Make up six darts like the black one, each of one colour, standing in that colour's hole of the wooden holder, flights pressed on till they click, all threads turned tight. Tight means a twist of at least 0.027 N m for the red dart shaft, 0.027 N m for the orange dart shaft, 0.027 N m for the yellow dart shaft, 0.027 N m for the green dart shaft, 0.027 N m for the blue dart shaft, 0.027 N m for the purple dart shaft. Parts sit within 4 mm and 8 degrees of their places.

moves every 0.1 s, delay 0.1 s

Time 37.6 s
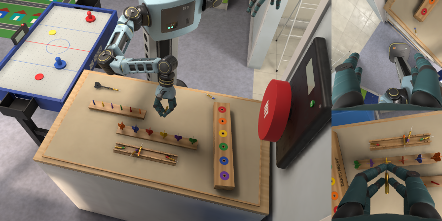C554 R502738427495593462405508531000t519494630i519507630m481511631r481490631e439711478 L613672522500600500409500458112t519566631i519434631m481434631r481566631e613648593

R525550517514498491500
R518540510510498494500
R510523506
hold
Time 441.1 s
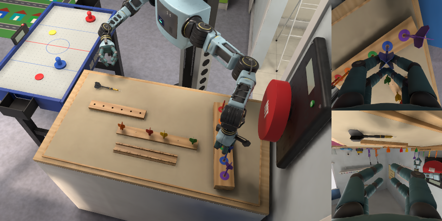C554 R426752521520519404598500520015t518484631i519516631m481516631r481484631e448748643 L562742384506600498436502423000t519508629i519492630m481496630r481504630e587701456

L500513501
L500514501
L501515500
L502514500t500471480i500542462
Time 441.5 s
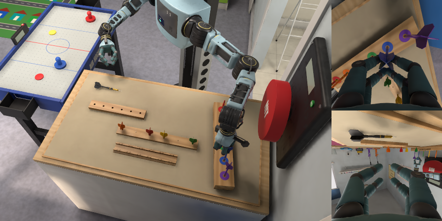C554 R426752522520518404598500520015t518484631i519516631m481516631r481484631e448748643 L562744385507600497436502423000t518507628i519492629m481496630r481504630e587701456

L502511499
hold
hold
L505507501502523501500
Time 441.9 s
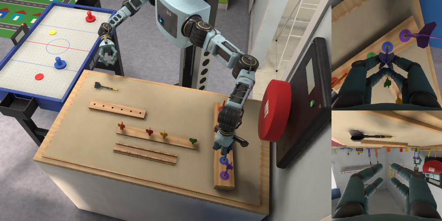C554 R426752522520518404598500520015t518484631i519516631m481516631r481484631e448748643 L562745385508600496436502423000t518507628i519492629m481496630r481504630e587701456

L508503504502547501500
L511502505502564501500e513505512
L513503504502570501500e512507512
L513503503501571500500
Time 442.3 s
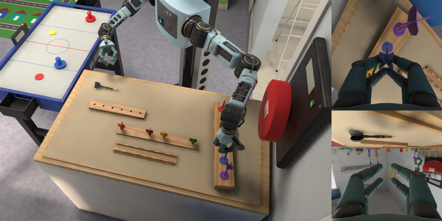C554 R426752521520519404598500520015t518484631i519516631m481516631r481484631e448748643 L564745386505600494407503465000t518507628i519492629m481496630r481504630e590702458

L513503501501571500500
L512503498501571500500
L512503496501571500500
L511503494500571500500
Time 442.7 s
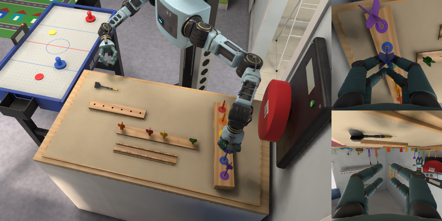C554 R426752521520518404598500520015t518484631i519516631m481516631r481484631e448748643 L568745386499600492411503545000t518507628i519492629m481496630r481504630e593703461

L509503492500571500500e494499494
L506503490500571499500e489499489
L504503489500571499500
L502503489500571499500
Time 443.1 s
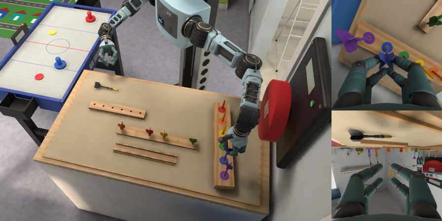C554 R426751521520519404598500520015t518484631i519516631m481516631r481484631e448748643 L570745383494600495474503596000t518507628i519492629m481496630r481504630e591702460

L500503489500571499500
L498503490500571499500
L495503490500571499500
L493503492500571499500
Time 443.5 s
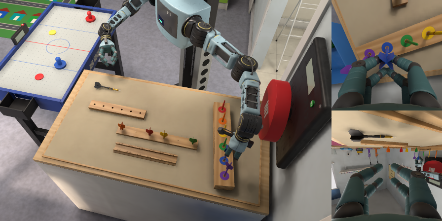C554 R426752521520519404598500520015t518484631i519516631m481516631r481484631e448748643 L570745379492600501554503584000t518507628i519492629m481496630r481504630e585700455

L491503493499571499500
L490502496499571499500
L490502497499571499500
L490503500499572499500
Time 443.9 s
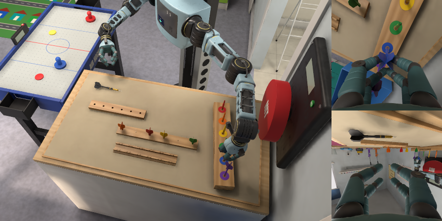C554 R426752521520519404598500520015t518484631i519516631m481516631r481484631e448748643 L567745377496600506598503517000t518507628i519492629m481496630r481504630e578698450

L490503502500571499500
L490503505500571499500
L491503507500571500500
L493502509500571500500
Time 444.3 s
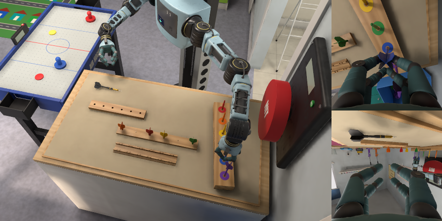C554 R426752521520519404598500520015t518484631i519516631m481516631r481484631e448748643 L563745378502600507579503438000t518507628i519492629m481496630r481504630e576698449

L495502510500572500500e516504509
Re499501500 L498502511500571500500e517506511
L499502511500568501500e518506512
L500497509500548501500e513503509
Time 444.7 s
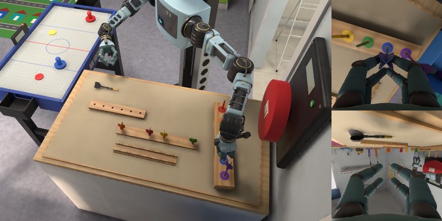C554 R426752521520519404598500520015t518484631i519516631m481516631r481484631e448749643 L561745381507600503507502400000t518507628i519492629m481496630r481504630e581699451

L501491505500526501500e506501505
L501484502
L500479501500501500500
L499483501500493500500
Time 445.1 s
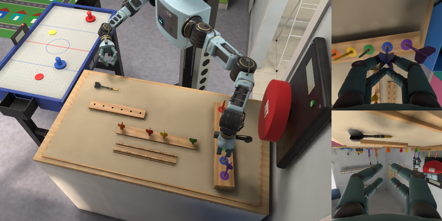C554 R426752521520519404598500520015t518484631i519516631m481516631r481484631e448748643 L562742382506600501475502403000t518507628i519492629m481496630r481504630e584700453

L500490499500484500500
L501496496500466500500
L502499493500448500500
L503499491500436500500
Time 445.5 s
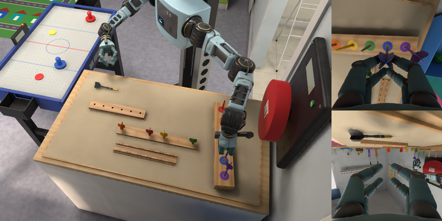C554 R426752521520519404598500520015t518484631i519516631m481516631r481484631e448748643 L561739381506600503500503400000t518507628i519492629m481496630r481504630e582699452

L504499491500432500500
L507499493500431500500
L508499494500430500500
L510499496500430500500
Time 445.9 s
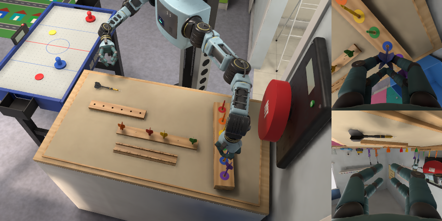C554 R426752521520519404598500520015t518484631i519516631m481516631r481484631e448748643 L563739378502600507572503430000t518507628i519492629m481496630r481504630e576698449

L511499498500430499500
L512499500500431499500
L512499503500431500500
L511499505499430500500
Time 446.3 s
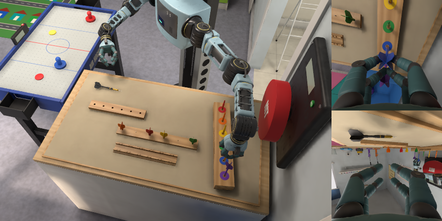C554 R426752521520519404598500520015t518484631i519516631m481516631r481484631e448748643 L566739377497600506600503506000t518507628i519492629m481496630r481504630e575697448

L510499507500430500500
Re500500498 L509499509500430500500e520508512
L507499510500430501500
L505499512500430501500
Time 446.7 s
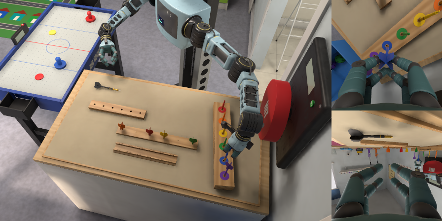C554 R426752521520519404598500520015t518484631i519516631m481516631r481484631e448748643 L570739379494600502563503577000t518507628i519492629m481496630r481504630e581698452

L503499513500430501500
L501499513500430501500
L498499513500430501500
L496499512500430501500e511507511
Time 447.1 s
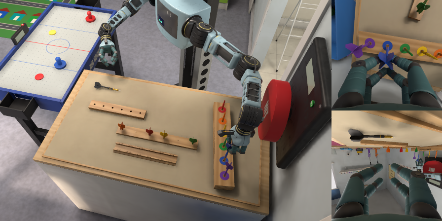C554 R426752521520519404598500520015t518484631i519516631m481516631r481484631e448748643 L571739382494600496486503599000t518507628i519492629m481496630r481504630e589701457

L494499511500430501500e507507506
L492499509500430501500
L491499507500430501500
L490499505501430500500
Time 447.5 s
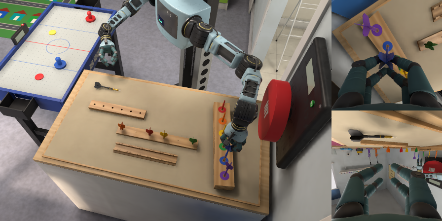C554 R426752521520519404598500520015t518484631i519516631m481516631r481484631e448748643 L568739385498600492418503557000t518507628i519492629m481496630r481504630e592703460

L489499503501430500500
L489499501500430500500
L489499499500430500500
L490499496500430500500e485498489
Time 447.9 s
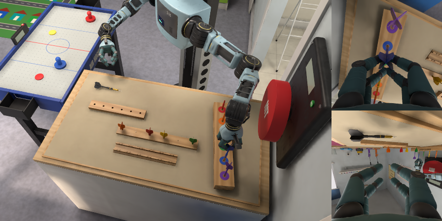C554 R426752521520519404598500520015t518484631i519516631m481516631r481484631e448748643 L565739386504600494403503478000t518507628i519492629m481496630r481504630e590702459

L492499495500433500500
L494498496499453500500
L497498498499475500500
hold
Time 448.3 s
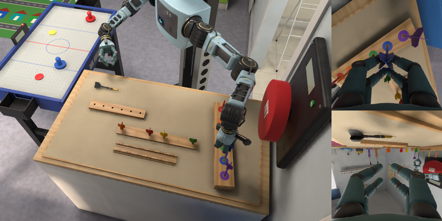C554 R426752521520519404598500520015t518484631i519516631m481516631r481484631e448748643 L562739384507600498439503421000t518507628i519492629m481496630r481504630e586701455

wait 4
L500499502
hold
hold
L500499502
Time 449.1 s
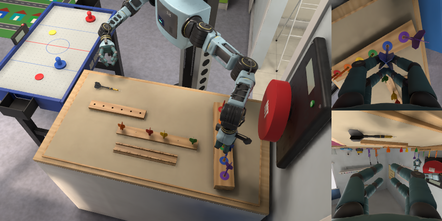C554 R426752521520519404598500520015t518484631i519516631m481516631r481484631e448748643 L562739384507600498442502419000t518507628i519492629m481496630r481504630e586701455

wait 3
L500500501501499499500
L500502501
L500505501
L500510501
L501514501
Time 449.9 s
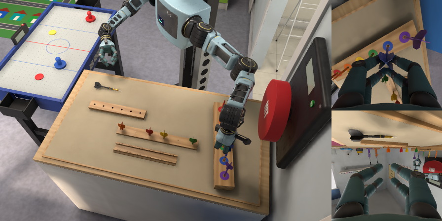C554 R426752521520519404598500520015t518484631i519516631m481516631r481484631e448748643 L562740384508600499443504418000t518507628i519492629m481496630r481504630e585701454

L501515501
L501513502500504500500
L503508505500524500500
L506503507500546501500
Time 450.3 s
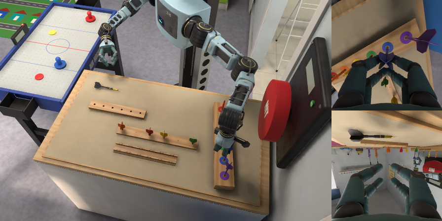C554 R426752521520519404598500520015t518484631i519516631m481516631r481484631e448748643 L562745384508600499442504419000t518507628i519492629m481496630r481504630e586701455

L509503507500563501500e514507512
L511503506500570500500e514507512
L512503504500572500500e513505512
L513503502501572500500e510503510
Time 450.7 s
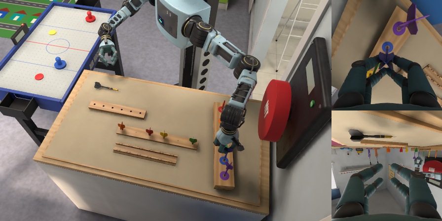C554 R426752521520519404598500520015t518484631i519516631m481516631r481484631e448748643 L564745386506600494406504467000t518507628i519492629m481496630r481504630e590703458

L513503499501572500500e506503506
L512503496501572500500
L511503494501572500500
L510503492501572500500
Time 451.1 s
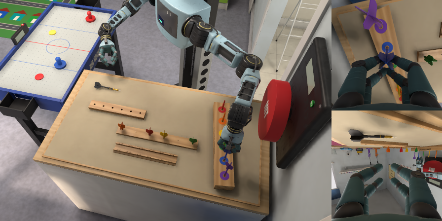C554 R426752521520518404598500520015t518484631i519516631m481516631r481484631e448748643 L568745386500600492413504549000t518507628i519492629m481496630r481504630e593704461

L508503491500572500500
L506503489500572500500
L503503489500573499500
L500503488500572499500
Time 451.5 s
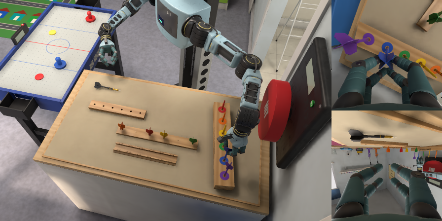C554 R426752521520519404598500520015t518484631i519516631m481516631r481484631e448748643 L570745383494600495479504598000t518507628i519492629m481496630r481504630e591702459

L497503489500572499500
L495503490500572499500
L493503491500572499500
L492503493500572499500
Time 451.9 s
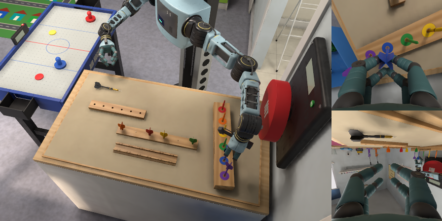C554 R426752521520519404598500520015t518484631i519516631m481516631r481484631e448748643 L569745379492600501559504580000t518507628i519492629m481496630r481504630e584699454

L491502495499572499500
L490502497499572500500
L489503500500572500500
L489503502500572499500
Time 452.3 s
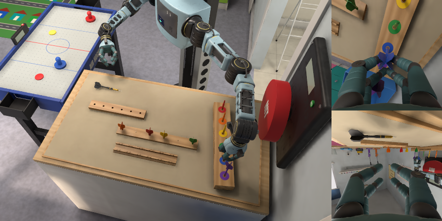C554 R426752521520519404598500520015t518484631i519516631m481516631r481484631e448748643 L566745377495600506600504509000t518507628i519492629m481496630r481504630e577698449

L489502505499573499500
L491502507499573500500
L493502509500572500500
L495502510500572500500e514505508
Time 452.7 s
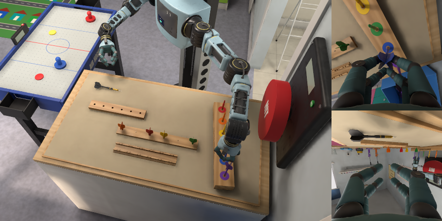C554 R426752521520519404598500520015t518484631i519516631m481516631r481484631e448748643 L562745378502600507572503431000t518507628i519492629m481496630r481504630e576698449

Re498502500 L497502511500572500500e516507510
L499501512500568500500
L500497509500549501500
L501491505
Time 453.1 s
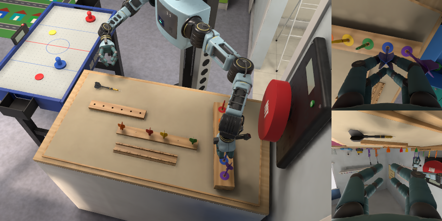C554 R426752521520519404598500520015t518484631i519516631m481516631r481484631e448749643 L561745382507600503497503400000t518507628i519492629m481496630r481504630e581700452

L501484502
L500479502500501500500
L500483501500494500500
L500490499500484500500
